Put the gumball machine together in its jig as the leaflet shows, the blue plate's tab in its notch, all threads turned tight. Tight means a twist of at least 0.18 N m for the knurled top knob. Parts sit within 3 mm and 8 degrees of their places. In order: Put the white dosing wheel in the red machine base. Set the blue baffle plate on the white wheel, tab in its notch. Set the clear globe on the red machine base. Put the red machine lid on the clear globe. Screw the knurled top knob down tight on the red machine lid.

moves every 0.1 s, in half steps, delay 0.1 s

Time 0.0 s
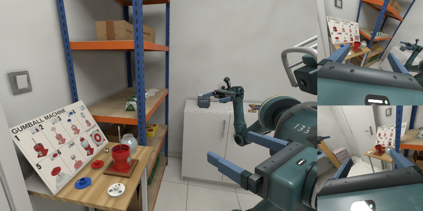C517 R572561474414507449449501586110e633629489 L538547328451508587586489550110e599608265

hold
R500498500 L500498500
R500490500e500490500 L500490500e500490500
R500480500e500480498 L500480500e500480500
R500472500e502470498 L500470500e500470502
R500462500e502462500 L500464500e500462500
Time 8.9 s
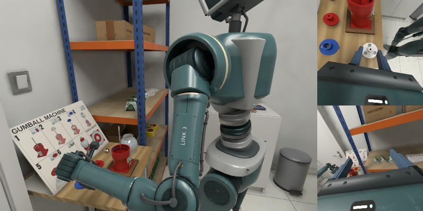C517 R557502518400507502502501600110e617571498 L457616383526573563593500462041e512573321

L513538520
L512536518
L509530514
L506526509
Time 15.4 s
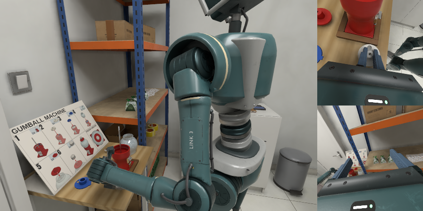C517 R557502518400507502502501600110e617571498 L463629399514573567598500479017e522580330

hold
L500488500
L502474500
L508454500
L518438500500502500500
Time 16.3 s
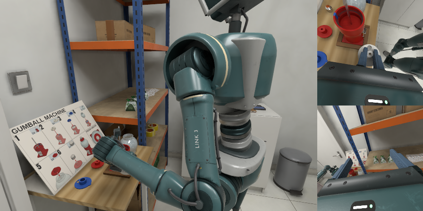C517 R557502518400507502502501600110e617571498 L472608399517573566597500475017e526577325

L523408532502510500500
L509408541500510500500
L492412549500510498500e410510528
L481418553502508498500e396506539
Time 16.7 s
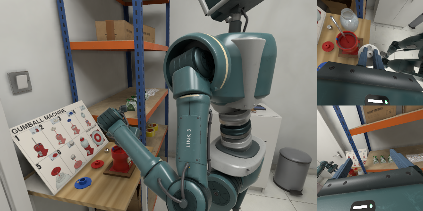C517 R557502518400507502502501600110e617571498 L476588407522574564595500468017e518576324

L473428553502508500500e387486525
L470442548500506500500e396476521
L475458534e429482522
L484476522502502500500
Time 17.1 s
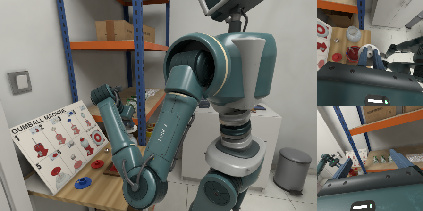C517 R557502518400507502502501600110e617571498 L470573418525574563593500463017e494574331

L494488510
hold
hold
hold
hold
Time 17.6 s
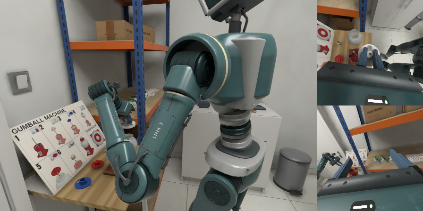C517 R557502518400507502502501600110e617571498 L469571419526573563593500462017e489573333

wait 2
L491502506
L478504513
L462506521
L451508527
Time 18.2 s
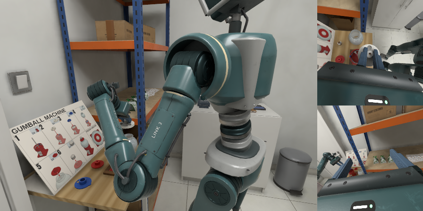C517 R557502518400507502502501600110e617571498 L467571421526573563592500462017e487573334

L458506522
L472504514
L487504507
L497506503
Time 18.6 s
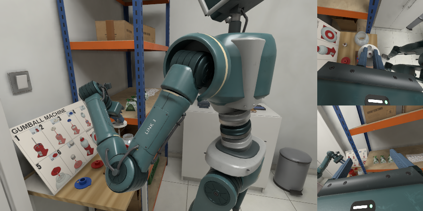C517 R557502518400507502502501600110e617571498 L458573426526573563592500462017e482571339

L500510500
L502512500
L500512500
L500514500e511508502
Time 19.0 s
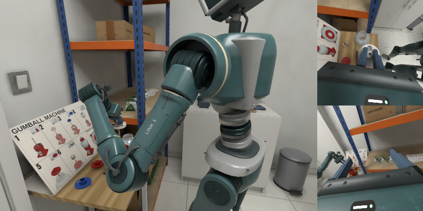C517 R557502518400507502502501600110e617571498 L458575426526573563592500462017e482572339

L500518500
L500516500
L500510500
hold
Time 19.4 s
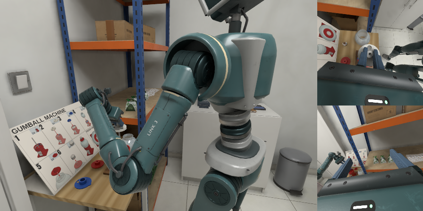C517 R557502518400507502502501600110e617571498 L458578426526573563592500462017e484573339

hold
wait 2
L500498498
hold
hold
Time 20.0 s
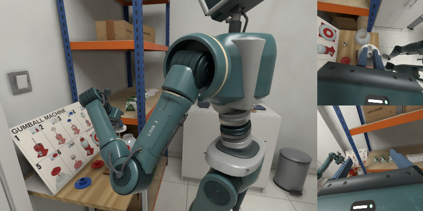C517 R557502518400507502502501600110e617571498 L458579426526573563592500462017e484573339

L500504500
L500508500
L500510500
hold
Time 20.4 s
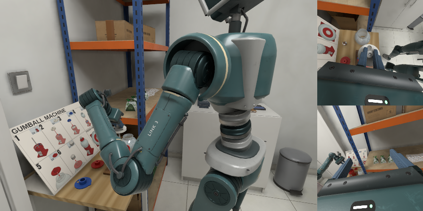C517 R557502518400507502502501600110e617571498 L458580426526573563592500462017e485573338

hold
hold
L500512500
L500526500
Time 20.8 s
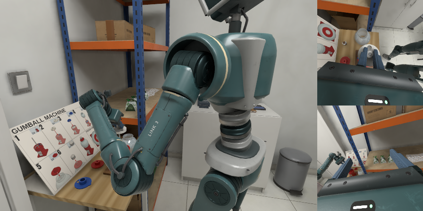C517 R557502518400507502502501600110e617571498 L458580426526573563592500462017e485573338

L500544500
L500558500
L500566500e531514499
L500566500e529514502
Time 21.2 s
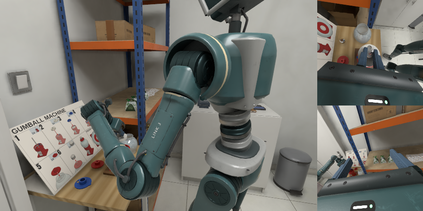C517 R557502518400507502502501600110e617571498 L458591426526573563592500462017e489575337

L500564500e523512501
L500556500
L498544500
L500530500
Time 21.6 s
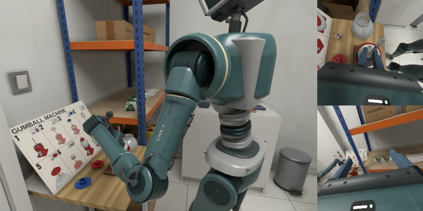C517 R557502518400507502502501600110e617571498 L458605426526573563592500462017e494578338

L500524500
L500520500
L500512500
hold
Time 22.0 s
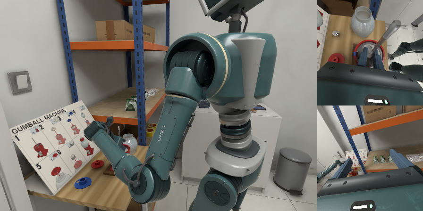C517 R557502518400507502502501600110e617571498 L458610426526573563592500462017e495578338

hold
L500502500500500500516
hold
L500500500
hold
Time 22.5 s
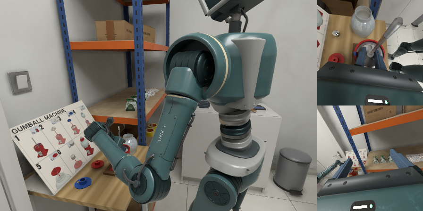C517 R557502518400507502502501600110e617571498 L458610426526573563592500462029e495578338

hold
hold
L496490493
L492480481
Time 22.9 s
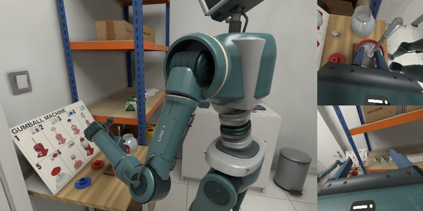C517 R557502518400507502502501600110e617571498 L458610426526573563592500462033e496578338

L486464466500498500500
L476452456498490500518e498486472
L457462454492464502500e513492475
L439482456486436503500e528500479
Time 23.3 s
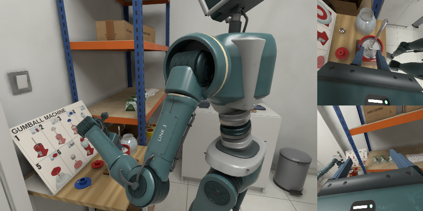C517 R557502518400507502502501600110e617571498 L453602418521574564595500469040e495576333

L425492457484416502500e533508491
L421498456483406498500e527514510
L425500457483406496500e516518527
L434500459485416495500e504518536
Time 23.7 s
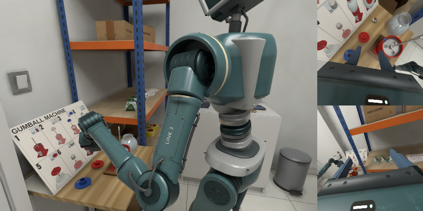C517 R557502518400507502502501600110e617571498 L437600408482582554595499532051e501577331

L452500470489438496500
L471502482493462495500
L486502493497482497500
L498500498500494500500
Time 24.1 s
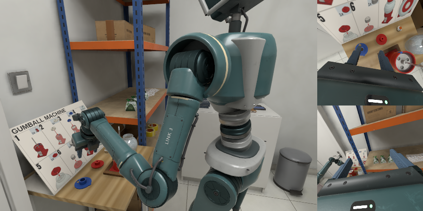C517 R557502518400507502502501600110e617571498 L428600402466587537574500567051e500580338

L500500500
hold
hold
Le481482469
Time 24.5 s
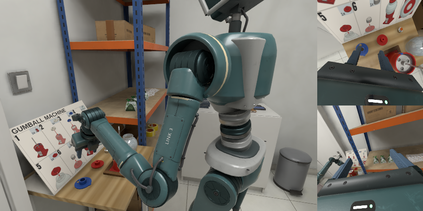C517 R557502518400507502502501600110e617571498 L427600402465586536573500568051e501580338

Le464460440
L500500500e459448435
Le456442442
L500500502e455436446
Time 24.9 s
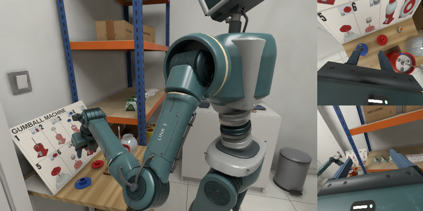C517 R557502518400507502502501600110e617571498 L427600402465586536573501568051e494573328

Le455432453
Le454428459
L502500500e456428467
L502500502500502498500e456426475
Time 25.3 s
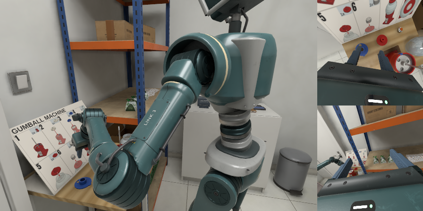C517 R557502518400507502502501600110e617571498 L427600402465586536573501569051e484558318

Le455426483
Le460428486
Le464434494
Le469440499
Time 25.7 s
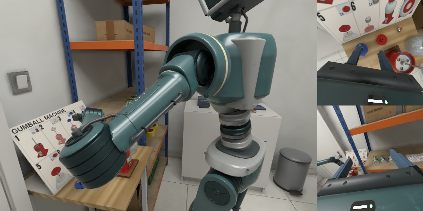C517 R557502518400507502502501600110e617571498 L427600402466587536573501568051e475542314

Le474446502
Le478454503
Le482464504
Le486470503
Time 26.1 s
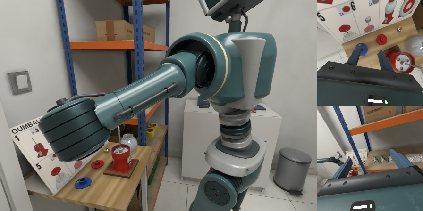C517 R557502518400507502502501600110e617571498 L427600402466587536573501568051e468530314

Le489474505
L502500500
L500500498e491482506
Le491480504
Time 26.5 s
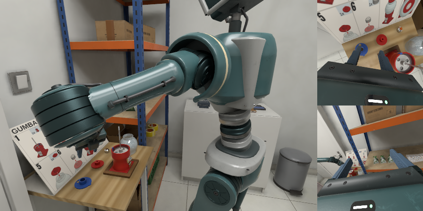C517 R557502518400507502502501600110e616571498 L428600402466587536573501568051e466525315

hold
L502502500e495488503
L502502500e493486506
Le495488503
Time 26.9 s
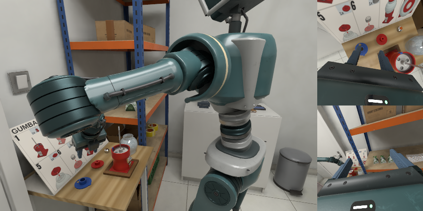C517 R557502518400507502502501600110e617571498 L427600402466587536574501568051e465522316

L502502500500498500500
L500500500
hold
hold
L496504499500488500500
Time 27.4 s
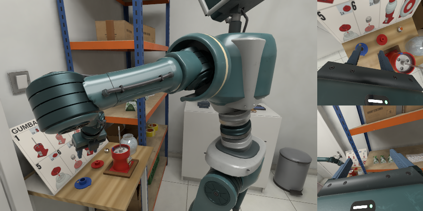C517 R557502518400507502502501600110e617571498 L427600402465587536573501568051e464520316

L493512497500470500500
L489526494500446498500e483526526
L482536492502422498500e477540542
L477538491502408500500
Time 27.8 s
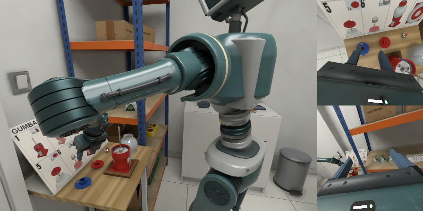C517 R557502518400507502502501600110e617571498 L426603401458587527555501583051e462524319

L480542486500402500500
L485542487500402500500
L489538488500412500500
L492526492500436500500
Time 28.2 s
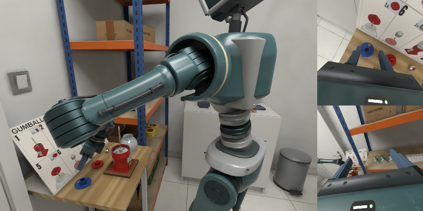C517 R557502518400507502502501600110e617571498 L422612399451587493486500599051e457537333

L497516495500462500500
L499508496500482500500
hold
hold
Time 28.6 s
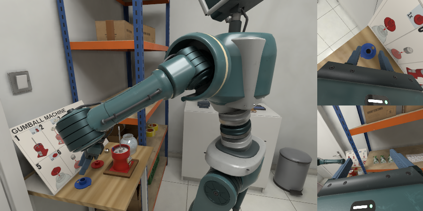C517 R557502518400507502502501600110e617571498 L421616398456587477454500589051e457543340

hold
hold
L498512500
L496526499
L496540499
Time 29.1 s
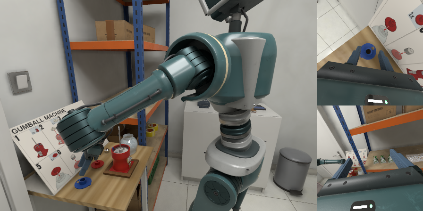C517 R557502518400507502502501600110e616571498 L420618398456587477454500589051e457543340

L496546499e501512512
L498544498
L498534500
L500528498
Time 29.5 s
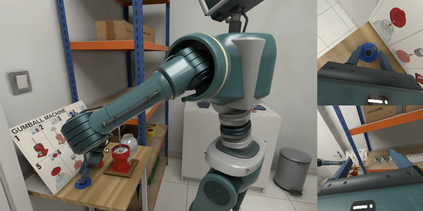C517 R557502518400507502502501600110e617571498 L419628397456587477454500589051e457547343

L500522500
L500512500
hold
hold
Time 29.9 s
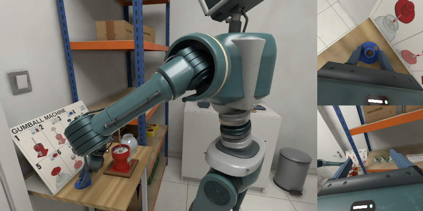C517 R557502518400507502502501600110e617571498 L419631397456587477454500589051e458549345

L500500500500500500460
L500500500500500500460
L500500500500500500460
L500500500500500500460
hold
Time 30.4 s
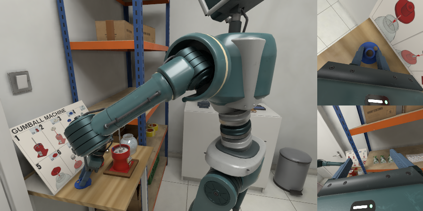C517 R557502518400507502502501600110e617571498 L419631397456587477454500589032e458549344

hold
hold
hold
L500488500
L500472500
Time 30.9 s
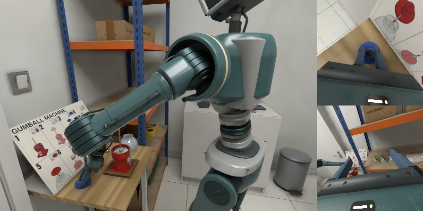C517 R557502518400507502502501600110e617571498 L419631397456587477454500589027e458549344

L502452502500508500500
L504434507500518500500
L509418512500540500500
L514408517500562500500
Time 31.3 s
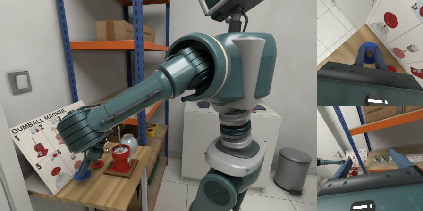C517 R557502518400507502502501600110e617571498 L420619398453587482464500593027e457544340

L519408520500574500500
L521414520500576500500
L523424520500574500500
L527432519500576500500
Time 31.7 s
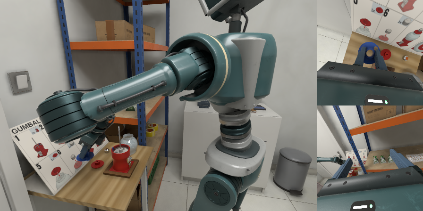C517 R557502518400507502502501600110e617571498 L424599402451587510519500598027e458530327

L528442516500576500500
L530448514500578500500
L531454512500576500500
L531454512500576500500
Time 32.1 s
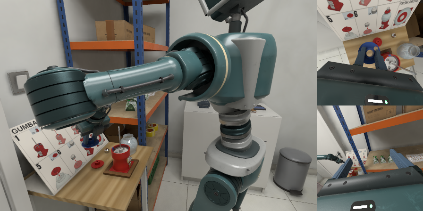C517 R557502518400507502502501600110e617571498 L431586406465587535570499571027e464518316

L533456511500578502500
L535458509500576502500
L537464508500576500500
L537472508500578500500
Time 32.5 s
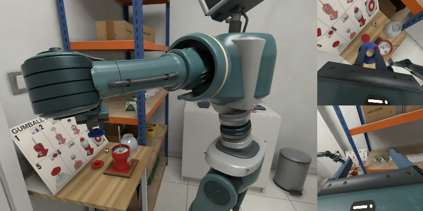C517 R557502518400507502502501600110e617571498 L438576408489587549598500521027e468512311

L541480509500578500500
L543486509500578500500
L543494509500578500500
L541500509500576500500
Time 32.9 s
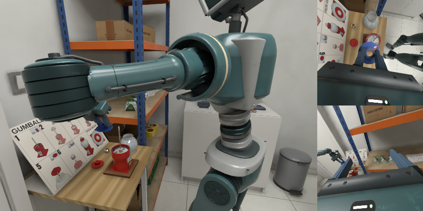C517 R557502518400507502502501600110e617571498 L447572410519586547593500463027e465514314

L541502509500576500500e467526544
L538504506500572502500e469520546
L528502504500554502500
L519502502500534500500
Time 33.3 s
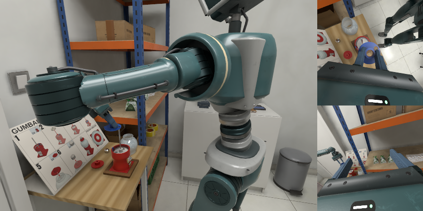C517 R557502518400507502502501600110e617571498 L456573411541586530560500420027e459520323

L508502500500516500500
hold
hold
L500500502500500500500
hold
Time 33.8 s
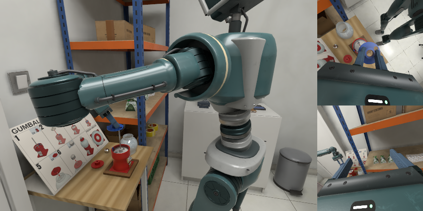C517 R557502518400507502502501600110e617571498 L458573411544586526551500414027e457521326

L500500500
hold
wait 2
L501502512
L500502529500502500500
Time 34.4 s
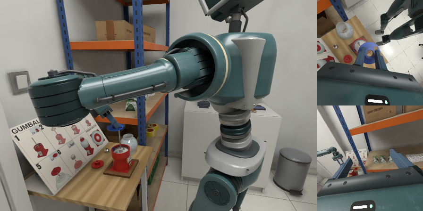C517 R557502518400507502502501600110e617571498 L458573412544586525550500414027e457521326

L500504547
L501512559500502500500
L502538545
L501566522
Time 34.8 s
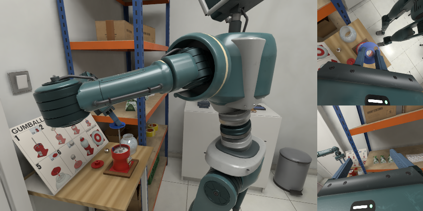C517 R557502518400507502502501600110e617571498 L458574421544586525549500413027e453525335

L499578506
L500582500
L500580498
L500574500
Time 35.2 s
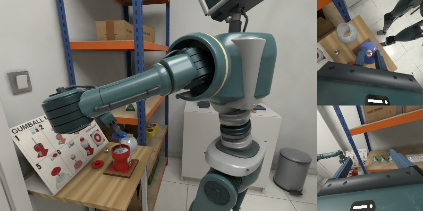C517 R557502518400507502502501600110e617571498 L458591424544586525549500413027e453532338

L500556500e500514510
L500536498
L500514500
L500504500
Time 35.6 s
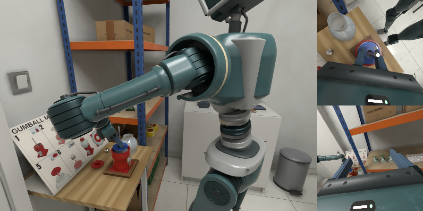C517 R557502518400507502502501600110e617571498 L458603424544586525549500413027e454535340

hold
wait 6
L500504500
L500506502
L500506502
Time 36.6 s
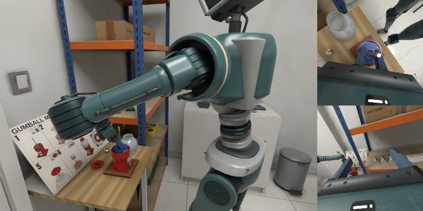C517 R557502518400507502502501600110e617571498 L458604424544586525549500413027e454536340

L500506500
L500506500
L500504500
L500504500
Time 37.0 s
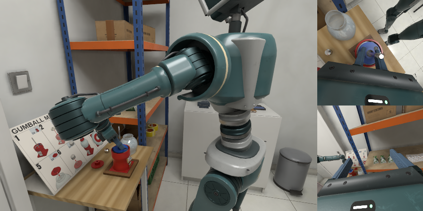C517 R557502518400507502502501600110e617571498 L458606424544586525549500413027e454536341

L500506500
hold
L500502500
hold
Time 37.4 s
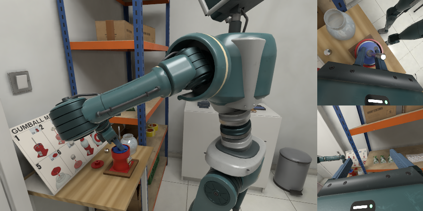C517 R557502518400507502502501600110e617571498 L458607424544586525549500413027e454537341

hold
L500502500
L500506500
L500510500
L500514500
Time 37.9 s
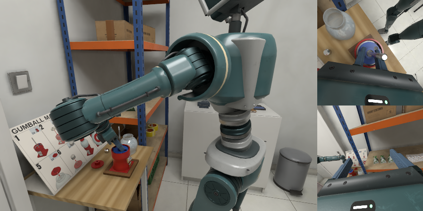C517 R557502518400507502502501600110e617571498 L458608424544586525549500413027e454537341

L500512500
L500508500
hold
hold
hold
